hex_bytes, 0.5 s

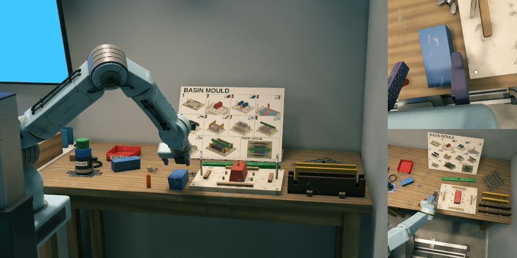R -38 544 1770, 15 74 66, 98 0 -21, 62. Base. Camera 631, 0 24 97, 100 2 0

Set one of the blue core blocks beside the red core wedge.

7B17CF8E880080080022F800800800
